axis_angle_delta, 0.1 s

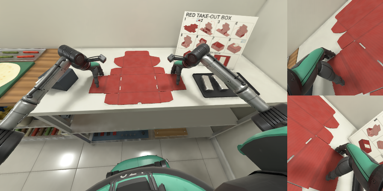R 545 -298 19, -9 1 -100, 99 -11 -9, 94, tips 15 -6 125, 21 102 125, 4 103 125, -12 102 122, -28 101 104. L 600 152 19, -9 0 -100, -99 13 8, 94, tips 15 8 124, 21 -100 126, 4 -103 125, -12 -102 122, -28 -101 104. Base. Head -11 46. Camera 132 -15 429, 59 -13 -79, -18 -98 2

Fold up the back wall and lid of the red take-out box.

right position: -2.4 0.3 -0.1; rotation: 0.15 0.99 0.06 0.5; gripper: 9.4; thumb: 0.0 -0.1 0.0; index: 0.0 -0.1 0.1; middle: 0.0 -0.2 0.1; ring: 0.0 0.0 0.0; little: 0.0 0.0 0.0
left position: -2.5 0.3 -0.2; rotation: 0.09 1.00 0.05 0.6; gripper: 9.4; thumb: 0.0 -0.1 0.0; index: 0.0 -0.1 0.0; middle: 0.0 0.1 0.1; ring: 0.0 -0.1 0.0; little: 0.0 0.0 0.0
base: 0.0 0.0 0.0
head: -0.1 0.0
